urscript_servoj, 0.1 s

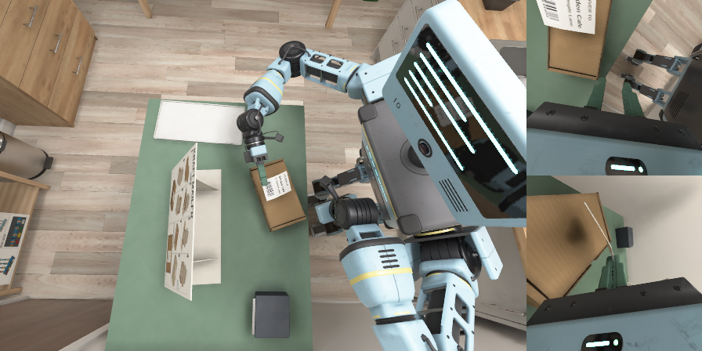R joints 87 53 -68 109 -50 46 -153, 462 -79 988, -4 94 -35, -2 35 94, 0. L joints 152 30 -105 136 -66 57 14, 300 44 1036, 0 -26 -97, -99 -11 3, 30. Torso joints 415. Base. Camera 551 114 1770, -11 -26 -96, -98 22 5
servoj([1.5158, 0.9204, -1.1908, 1.9065, -0.8704, 0.8050, -2.6782]) # right
rq_move(255) # right
servoj([2.6556, 0.5302, -1.8341, 2.3653, -1.1543, 0.9965, 0.2509]) # left
rq_move(185) # left
set_torso([0.415])
set_base([0.000, 0.000, 0.0000])

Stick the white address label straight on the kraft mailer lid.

servoj([1.5140, 0.9206, -1.1897, 1.9060, -0.8685, 0.8075, -2.6807]) # right
rq_move(254) # right
